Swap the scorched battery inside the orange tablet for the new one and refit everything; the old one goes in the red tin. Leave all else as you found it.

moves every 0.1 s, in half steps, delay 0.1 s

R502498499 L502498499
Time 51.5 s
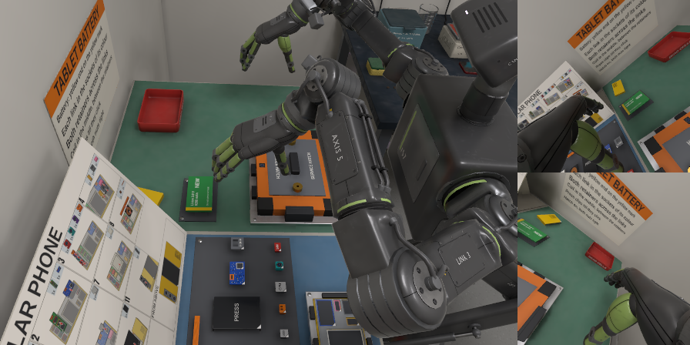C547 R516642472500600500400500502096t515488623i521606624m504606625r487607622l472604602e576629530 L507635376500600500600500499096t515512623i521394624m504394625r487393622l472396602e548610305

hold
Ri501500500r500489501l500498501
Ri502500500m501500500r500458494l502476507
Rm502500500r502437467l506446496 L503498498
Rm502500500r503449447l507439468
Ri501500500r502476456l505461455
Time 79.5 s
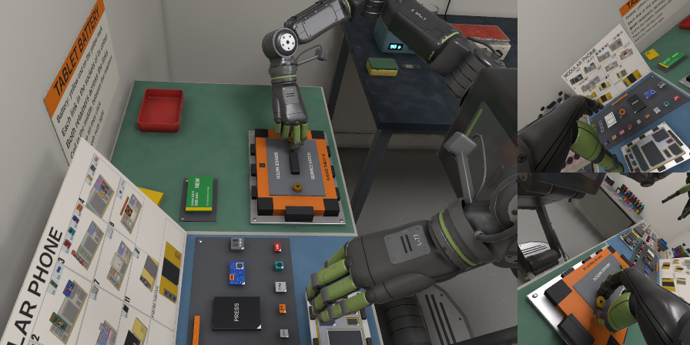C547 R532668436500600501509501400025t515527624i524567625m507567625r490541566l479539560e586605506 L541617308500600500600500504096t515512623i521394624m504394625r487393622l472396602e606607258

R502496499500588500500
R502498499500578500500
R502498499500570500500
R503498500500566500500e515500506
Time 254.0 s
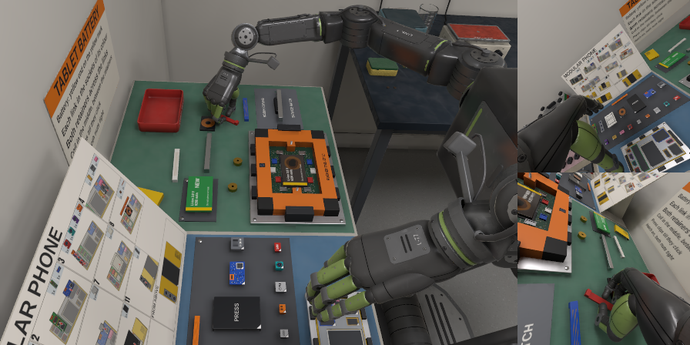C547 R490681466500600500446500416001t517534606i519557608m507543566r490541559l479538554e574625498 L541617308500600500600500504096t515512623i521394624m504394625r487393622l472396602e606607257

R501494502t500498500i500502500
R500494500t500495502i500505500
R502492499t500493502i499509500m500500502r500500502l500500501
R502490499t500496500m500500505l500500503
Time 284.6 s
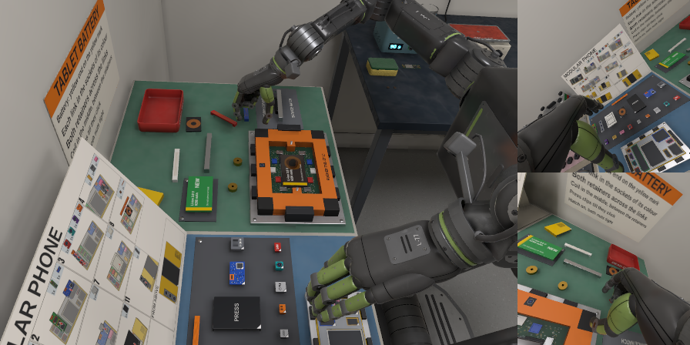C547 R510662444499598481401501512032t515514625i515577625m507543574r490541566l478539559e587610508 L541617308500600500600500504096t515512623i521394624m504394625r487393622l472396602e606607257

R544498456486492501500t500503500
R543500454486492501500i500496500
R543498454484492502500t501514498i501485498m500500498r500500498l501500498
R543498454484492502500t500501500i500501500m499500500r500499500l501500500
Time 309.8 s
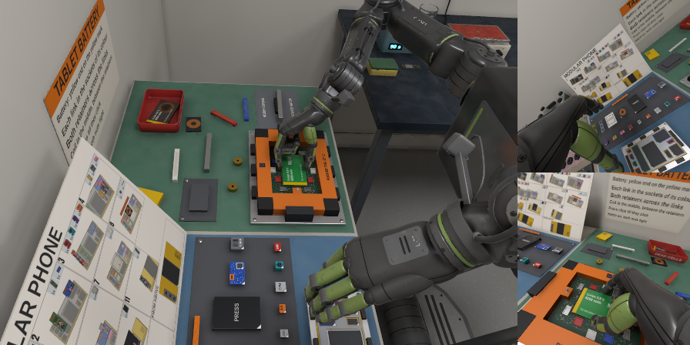C547 R533671417501588453400500498028t515517625i515577625m506543574r490540566l479540559e590616510 L540617308500600500600500504096t515512623i521394624m504394625r487393622l472396602e606606257

R500468500
R502464499
R502464499
R503474500
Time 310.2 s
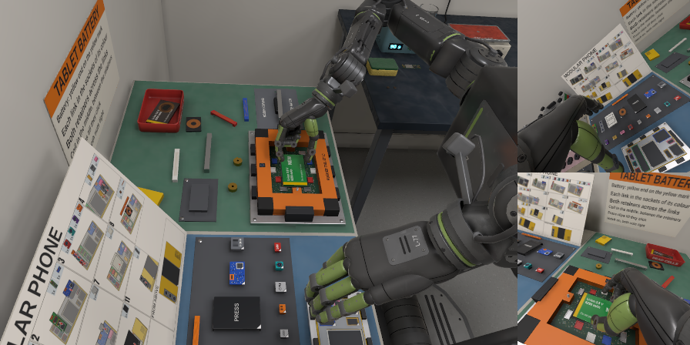C547 R533664417501588453400500498028t515517625i515577625m506543574r490540566l478540560e590614510 L540617308500600500600500504096t515512623i521394624m504394625r487393622l472396602e606606257

R503488500
hold
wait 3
Ri500501501
Rt500493501i500508502
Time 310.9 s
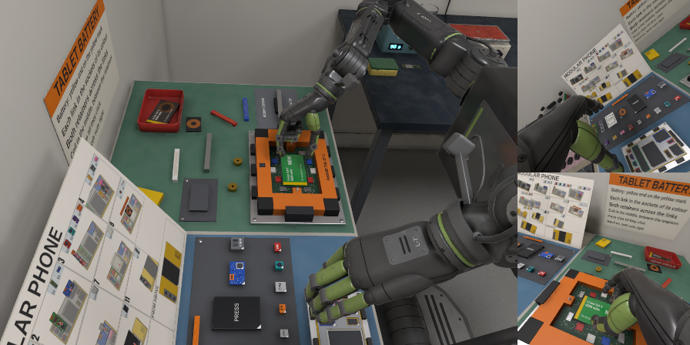C547 R533662417501588453400500498029t515517625i515577625m506543574r490540566l478540560e591613510 L540617308500600500600500504096t515512623i521394624m504394625r487393622l472396602e606606257

Rt500483501i500518501
Rt500475499i500524498
Rt500478497i500520496
hold
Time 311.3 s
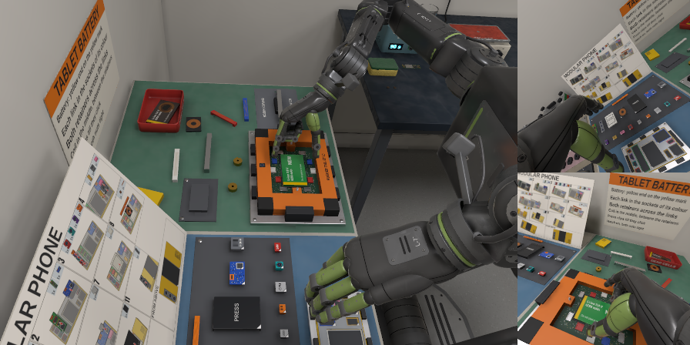C547 R533662417501588453400500498064t515493625i515602625m506543574r490540566l478540560e591613510 L540617308500600500600500504096t515512623i521394624m504394625r487393622l472396602e606606257

hold
hold
hold
hold
R490496513502494503500t500515501i500483500
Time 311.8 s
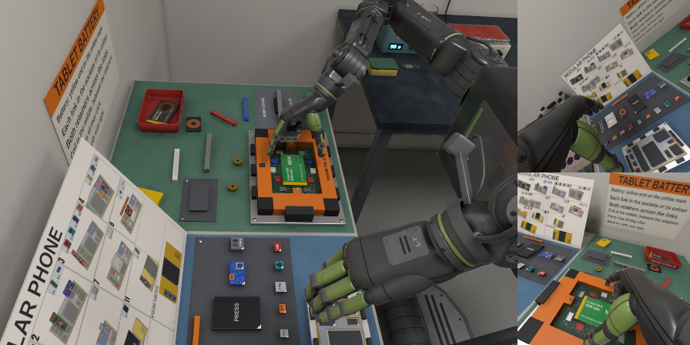C547 R533662417501588453400500498072t515488623i515606623m506543574r490540566l478540560e591613510 L540617308500600500600500504096t515512623i521394624m504394625r487393622l472396602e606606257

R478496524505488504500t500517499i500481497
R469498532508484504500t500516496i500483493
R464498538509482505500t500512489i501486484
R462498542511480507500t501511485i502489487
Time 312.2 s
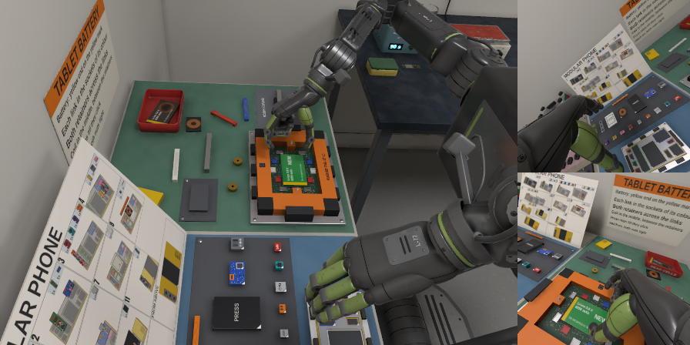C547 R526662424504591458401498487040t515508619i515582616m506543574r490540566l478540560e593613511 L540617308500600500600500504096t515512623i521394624m504394625r487393622l472396602e606606257

R463498541511478507500t501511488i501490492
R462498539511478507500t501512492i501491498
R462498539511480507500t501510497i501488500
R462498539511480507500t502511499i501495500
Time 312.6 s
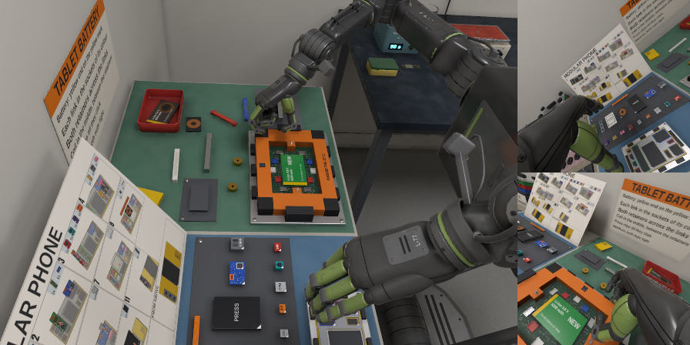C547 R518662433505594466404495471019t516522607i517569608m506543574r490540566l478540560e593613511 L540617308500600500600500504096t515512623i521394624m504394625r487393622l472396602e606606257

R462498539511478507500t501507500i501495500
R463496541511478507500t500505500i500497500e489494493
R463498541511478507500t499500500i500499499
R464496538511480507500t500503497i501491496m500500499r500500499l501500499
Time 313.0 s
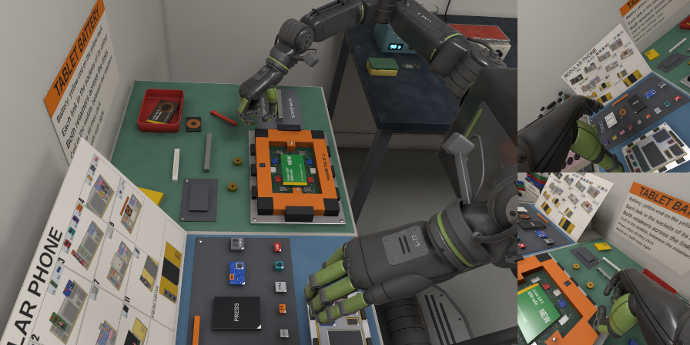C547 R509662442506596474411494455009t517530607i518564608m506543574r490540566l478540560e590613509 L540617308500600500600500504096t515512623i521394624m504394625r487393622l472396602e605607257

R465498540511480507500t501500500i500499500m500501500r501500500l501500500
R463500541511478507500t501507497i501492497m500500499r500500499l501500499
R463498541511478507500t502516493i503487493m500500497r500500497l500500498
R464498538511480507500t500500501i500502501m500500501r499500500l500500501
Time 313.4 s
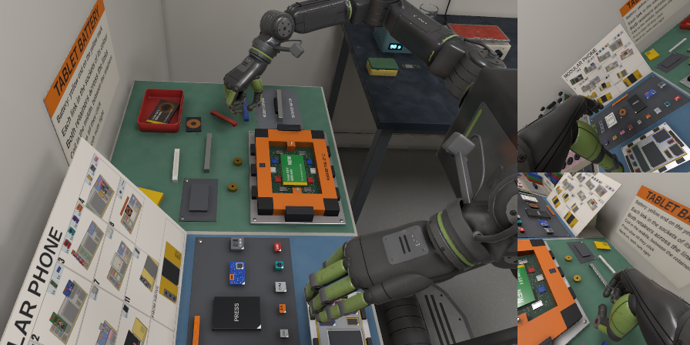C547 R501662451505598482420493441000t518537603i520555604m506543573r490540565l479540558e585614507 L540617308500600500600500504096t515512623i521394624m504394625r487393622l472396602e605607257

R464498538511480507500r500500501
R465498540511478507500l500500501
R463498541511478507500
R465498540511480507500
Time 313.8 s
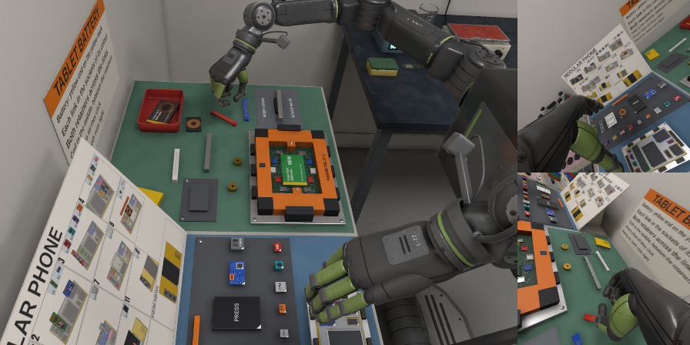C547 R492662461502599490430495428006t518532606i518562607m506544575r490540566l479540559e579616502 L540617308500600500600500504096t515512623i521394624m504394625r487393622l472396602e605607257

R465502537511480507500
R470516533511482507500l500500501
R477532526508486504500
R487542515505492504500e481512482
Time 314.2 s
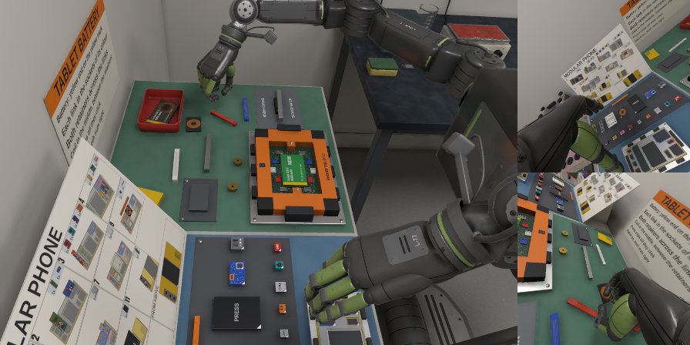C547 R485666468499600497441497419006t518532606i518562607m506544575r490540566l478539560e572618496 L540617308500600500600500504096t515512623i521394624m504394625r487393622l472396602e606607257

R496546505
R502538503
R503528500
R503514500
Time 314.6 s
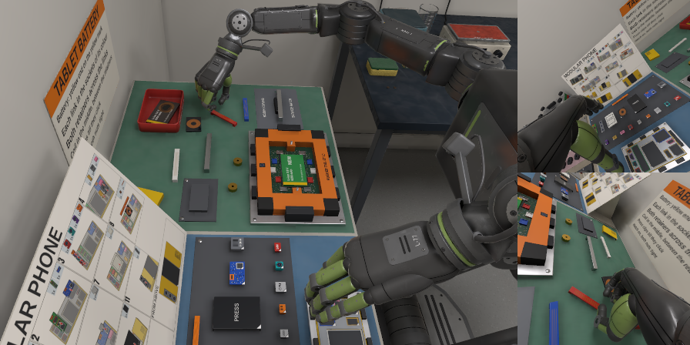C547 R484675469498600498442497419006t518532606i518562607m506544575r490540566l478540560e571621495 L540617308500600500600500504096t515512623i521394624m504394625r487393622l472396602e605607257

R502502499
hold
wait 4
R503510500
R503520500
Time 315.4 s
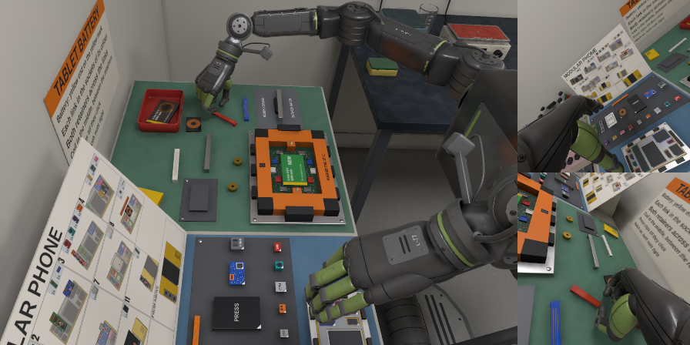C547 R484676469498600498442497419006t518532606i518562607m506544575r490540566l478540560e571622495 L540617308500600500600500504096t515512623i521394624m504394625r487393622l472396602e605607257

R503524500
R502522499
R502518499
R502510499
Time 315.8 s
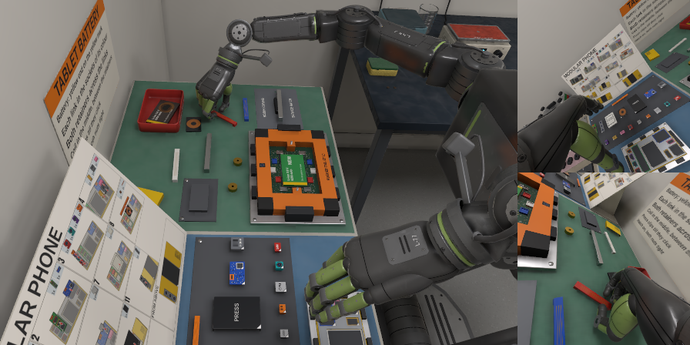C547 R484681469498600498442497419006t518532606i518562607m506544575r490540566l478540560e571625495 L540617308500600500600500504096t515512623i521394624m504394625r487393622l472396602e605607257

hold
R503502500
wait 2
R503494500
R503486500t500499501i499501501
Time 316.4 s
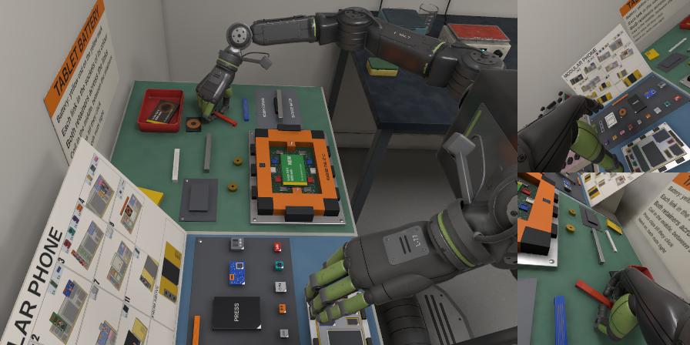C547 R484682469498600498442497419006t518532606i518562607m506544575r490540566l478540560e571625495 L540617308500600500600500504096t515512623i521394624m504394625r487393622l472396602e605607257

R503486500
hold
hold
Ri500500499
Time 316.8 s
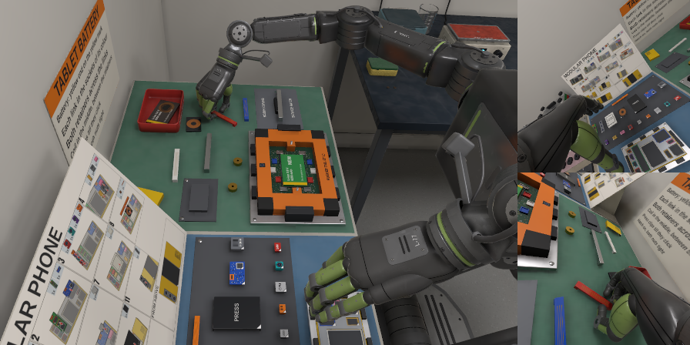C547 R485680469498600498442497419008t518531607i518563608m506544575r490540566l478540560e571624495 L540617308500600500600500504096t515512623i521394624m504394625r487393622l472396602e605607257

Rt500506500i501494500
R502496499
Rt500504499
Ri501494499
Rt500498498i500497498m500500499l501500499
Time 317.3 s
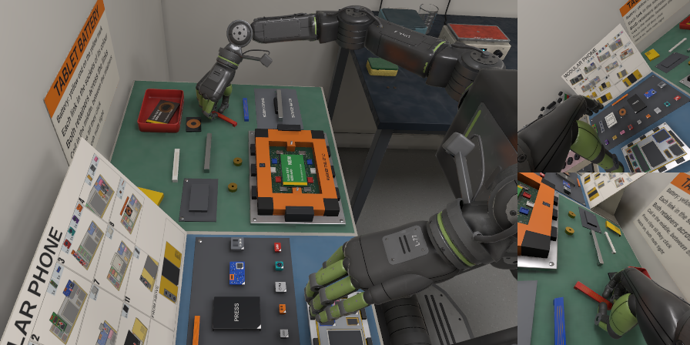C547 R484680469498600498442497419001t518535607i518558609m506544575r490540566l478540560e571624495 L540617308500600500600500504096t515512623i521394624m504394625r487393622l472396602e605607257

Rt500501498i500496497m500500497r500501498l501500498
Rt501503497r500500497l501500497
Rt501506498i501496498m500500497r500500497
Ri501495498m500500497r500500497l500500497
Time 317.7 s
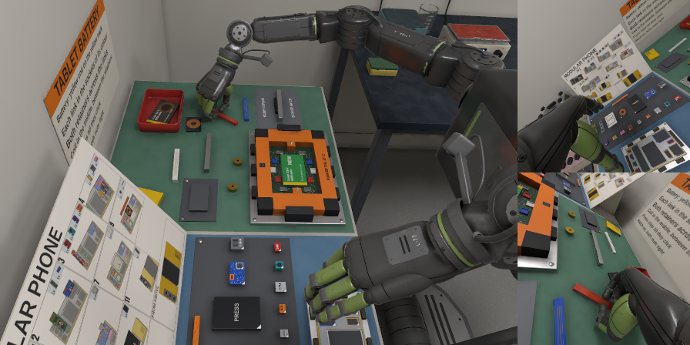C547 R484680469498600498442497419001t518534606i518557608m506544572r490540564l479540558e571624495 L540617308500600500600500504096t515512623i521394624m504394625r487393622l472396602e605607257

Rt500505498m500500497r500500497
Ri501494497m500500497r500500497l500500498
Rm500500497r500500497l501501498
hold
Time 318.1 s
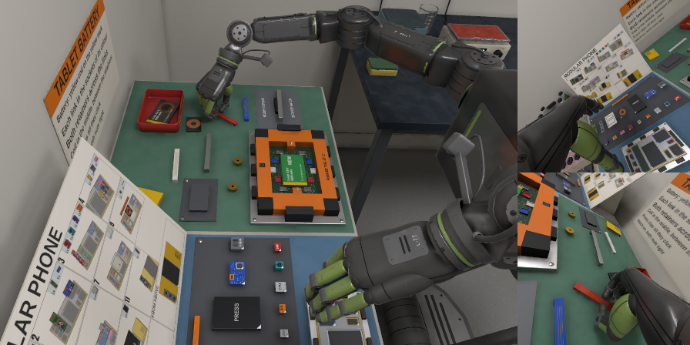C547 R484680469498600498442497419001t518534606i519557608m506544568r490540560l479540555e571624495 L540617308500600500600500504096t515512623i521394624m504394625r487393622l472396602e605607257

Rt500506497m500500497r500501497l500501498
hold
Rm500500498l501499500
Rl501499500
Rm500500499
Rl501499501
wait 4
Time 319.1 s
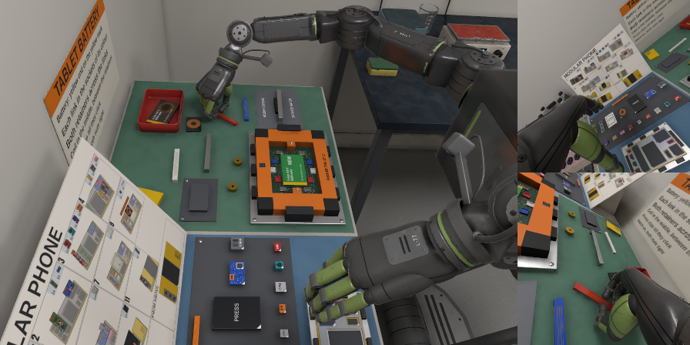C547 R484680469498600498442497419001t518534606i519557608m506544564r490541557l479539553e571624495 L540617308500600500600500504096t515512623i521394624m504394625r487393622l472396602e605607257

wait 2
R501476502
R503452500
R505430496e502468503
R509418488500498500500e505462504
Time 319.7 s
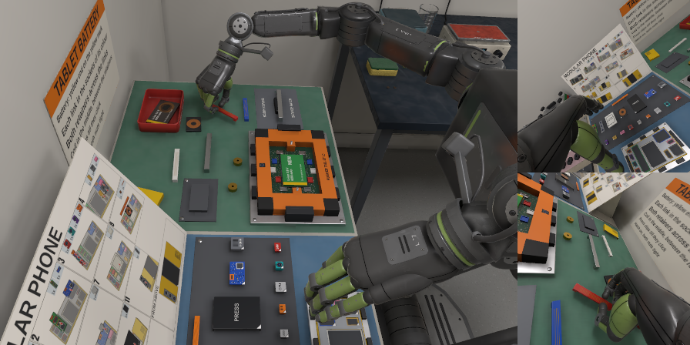C547 R485671468498600498442497419001t518534606i519557608m506544564r490541557l479539553e572620496 L540617308500600500600500504096t515512623i521394624m504394625r487393622l472396602e605607257

R527434464499490498500e509468508
R548462435500480497500e518480514
R559484419500474497500e514488512
R559492416499474498500
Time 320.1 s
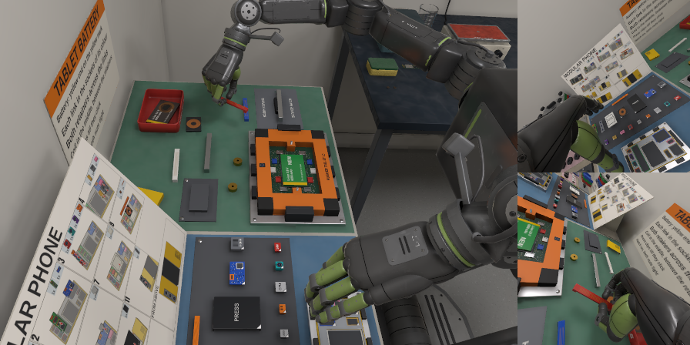C547 R493662456500600498453498412001t518534606i519557608m506544564r490541557l479539553e575615499 L540617308500600500600500504096t515512623i521394624m504394625r487393622l472396602e606607257

R562498414499474498500
R562498417499474498500
R562498417499474498500
R562498414499474498500e491496492
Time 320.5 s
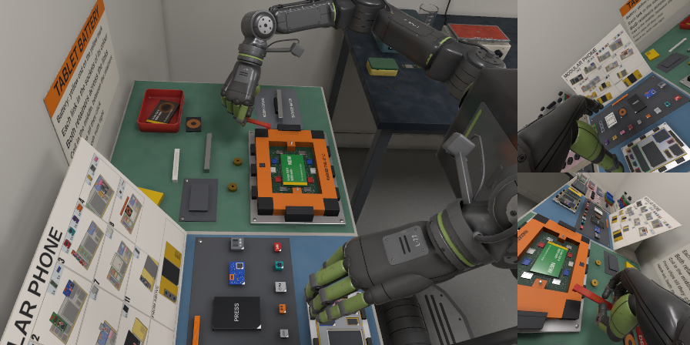C547 R507662437501600498471498404001t518534606i519557608m506544564r490541557l479539553e576615499 L540617308500600500600500504096t515512623i521394624m504394625r487393622l472396602e605607257

R562498414499474498500e489492489
R563498415499474498500e486490485
R562498417500474497500
R559502419500476497500
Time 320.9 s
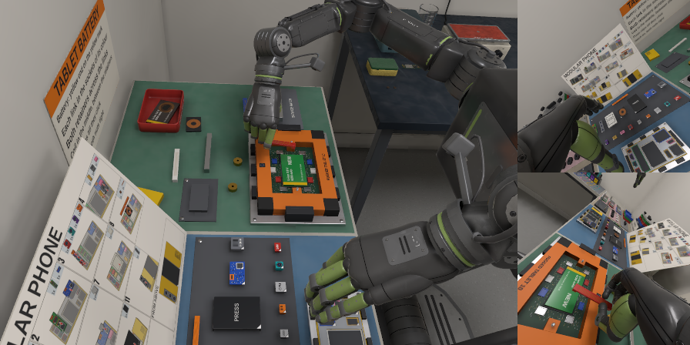C547 R520662419502600499491499400001t518534606i519557608m506544564r490541557l479539553e572613496 L540617308500600500600500504096t515512623i521394624m504394625r487393622l472396602e605607257

R548522435499480498500
R534544456499486498500
R518548478
R508540494
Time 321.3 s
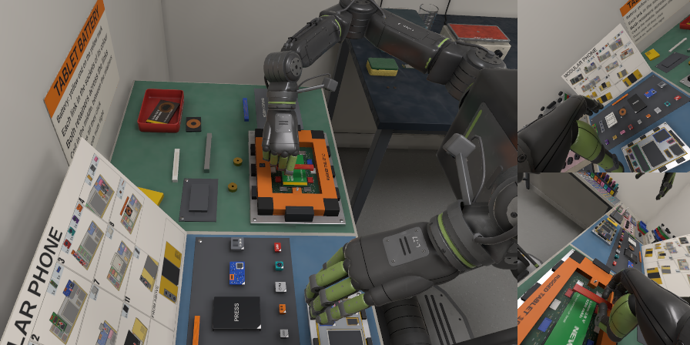C547 R528670408504600499502499400001t518534606i519557608m506544564r490541557l479539553e568616492 L540617308500600500600500504096t515512623i521394624m504394625r487393622l472396602e605607257

R502522503498500501500
hold
R501498502
hold
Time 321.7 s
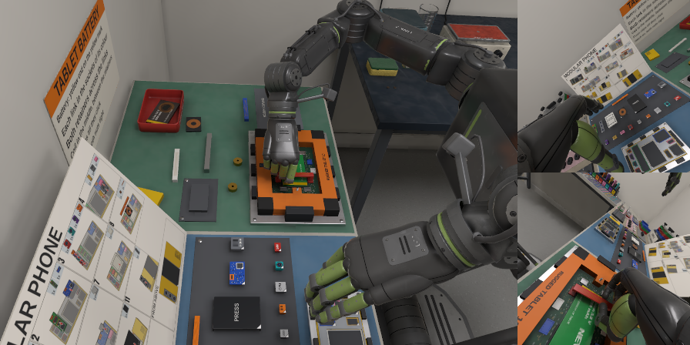C547 R528673408503600498502498400001t518534606i519557608m506544564r490541557l479539553e568618492 L540617308500600500600500504096t515512623i521394624m504394625r487393622l472396602e605607257

hold
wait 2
R501502502500502500500
R501506504500504500500
R502508506500504500500
